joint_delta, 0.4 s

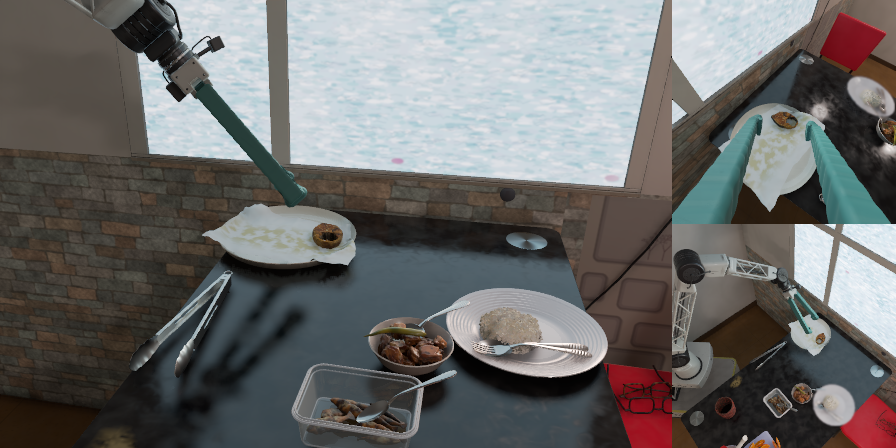R joints -27 23 100 -47 43 75, 970 233 882, 54 -29 -79, -33 -94 11, 111. Torso joints 192. Camera 391 -792 1324, 52 75 -41, 83 -56 1

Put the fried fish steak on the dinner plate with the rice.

R529532472528496580500
